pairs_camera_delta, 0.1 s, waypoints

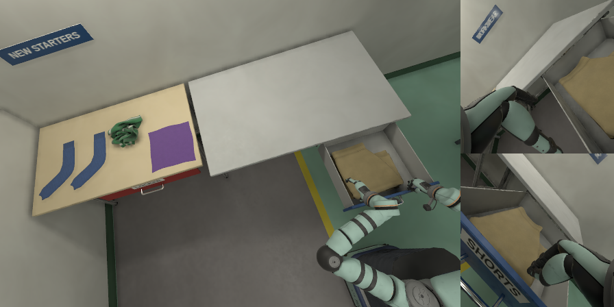R 867 170 1076, 15 39 91, -28 -86 42, 0, tips 12 40 102, 18 39 104, 6 42 104. L 584 171 1044, 11 31 95, 39 86 -32, 81, tips 12 10 103, 18 -88 105, 3 -90 105. Base. Camera 1986, -14 -36 -92

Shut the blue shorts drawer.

R: position x=+2 y=+14 z=-4 rotation rx=+4.5 ry=-1.6 rz=+0.0 thumb thumb_x=+5 thumb_y=+23 thumb_z=-14 index index_x=-3 index_y=-17 index_z=-10 middle middle_x=-1 middle_y=-8 middle_z=-5 | L: position x=+0 y=+1 z=-2 rotation rx=+0.3 ry=-0.1 rz=+0.0 thumb thumb_x=+0 thumb_y=+0 thumb_z=+0 index index_x=+0 index_y=-2 index_z=+0 middle middle_x=+0 middle_y=+0 middle_z=+0 | base forward=-1 left=+0 turn_left=+0.0
